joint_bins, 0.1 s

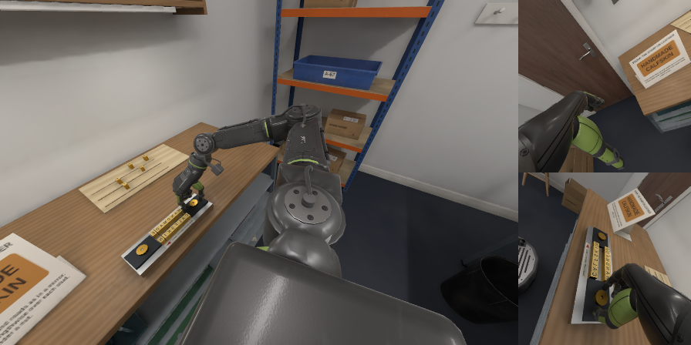R joints 92 86 -107 106 113 -49 -49, 400 -359 48, -1 -1 -100, 55 83 -1, 22, tips 15 22 124, 15 73 125, 7 43 74, -10 40 66, -22 39 59. L joints 99 81 -49 121 94 -104 39, 349 351 344, 0 0 -100, -100 0 0, 96, tips 15 12 123, 21 -106 124, 4 -106 125, -13 -107 122, -28 -104 102. Torso joints 363. Base. Head -70 42. Camera 49 -79 538, 25 -69 -67, -94 -34 0

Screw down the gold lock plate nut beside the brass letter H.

133 116 123 112 144 104 87 57 128 128 128 128 128 128 128 128 128 128 128 128 128 128 128 122 126 136 127 127 125 128 255 128 128 128 128 128 128 128 128 128 128 128 128 128 128 128 127 128 128 128 128 128
